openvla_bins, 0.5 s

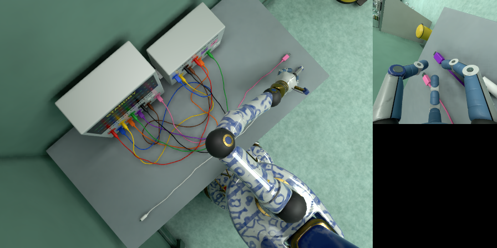R 480 -227 1245, 60 -50 62, -45 44 78, 31, tips 0 -23 147, 20 12 147, -20 12 147. Base. Camera 1274, 0 -8 -100

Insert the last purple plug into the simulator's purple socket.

137 124 134 128 128 128 55 128 128 128 128 128 128 128 128 128 128 128 128
